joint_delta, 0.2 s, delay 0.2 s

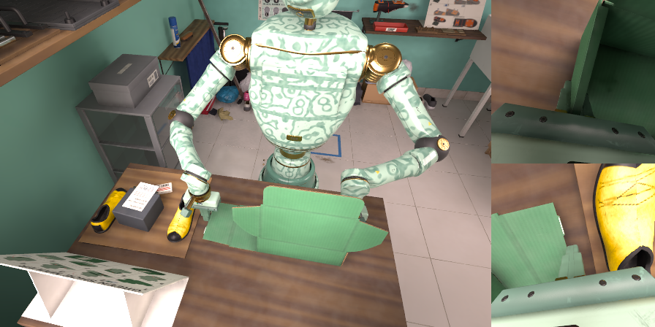R joints 45 38 -47 89 90 -112 71, 491 -262 20, 0 4 -100, 1 -100 -4, 0. L joints 53 40 -70 104 72 -96 90, 482 191 27, 26 1 -96, 2 -100 0, 9. Torso joints 326. Base. Camera 1017 1 838, -70 -16 -70, -21 98 -1

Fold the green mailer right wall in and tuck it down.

R440530634475672597328500 L497498500497496507499491 B500500500
